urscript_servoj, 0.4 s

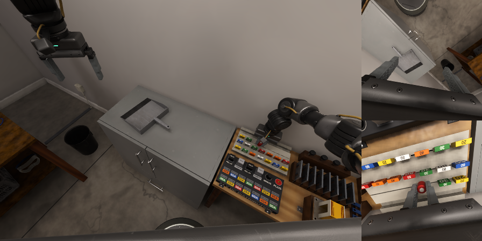R joints 54 42 -74 54 -67 -15 128, 533 -459 56, 0 0 -100, 55 83 0, 21. L joints 132 28 -129 93 -72 36 148, 553 288 507, 0 0 -100, 0 100 0, 110. Torso joints 918. Base. Camera 126 -4 807, 61 -3 -79, -5 -100 0
servoj([0.9489, 0.7326, -1.2875, 0.9349, -1.1700, -0.2636, 2.2355]) # right
rq_move(207) # right
servoj([2.3053, 0.4853, -2.2546, 1.6221, -1.2506, 0.6202, 2.5843]) # left
rq_move(0) # left
set_torso([0.918])
set_base([0.000, 0.000, 0.0000])

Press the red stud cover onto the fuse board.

servoj([0.8462, 0.9746, -1.2563, 1.4021, -1.1954, -0.3207, 2.4540]) # right
rq_move(255) # right
servoj([2.3070, 0.4845, -2.2550, 1.6199, -1.2521, 0.6226, 2.5821]) # left
set_torso([0.917])
set_base([0.000, 0.000, 0.0003])
